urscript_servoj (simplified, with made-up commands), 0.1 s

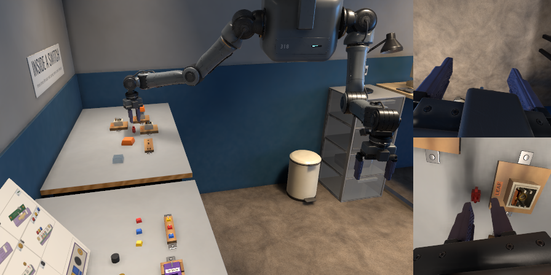R joints -17 38 112 45 -31 -87 -111, -110 -821 79, 0 1 -100, -56 83 1, 30. L joints 11 -1 -7 91 1 -103 6, 495 194 89, 0 0 -100, 0 -100 0, 94. Torso joints 592. Base. Camera 1476 -327 643, -92 -6 -39, -6 100 -2
right: servoj([-0.2881, 0.6719, 1.9626, 0.7884, -0.5343, -1.5109, -1.9371])
right: rq_move(173)
left: servoj([0.2006, -0.0194, -0.1206, 1.5907, 0.0235, -1.7922, 0.0992])
left: rq_move(0)
set_torso([0.592])
set_base([0.000, 0.000, 0.0000])

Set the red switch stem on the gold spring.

right: servoj([-0.2801, 0.6883, 1.9466, 0.7589, -0.4476, -1.4874, -1.8510])
set_base([0.000, 0.000, 0.0001])
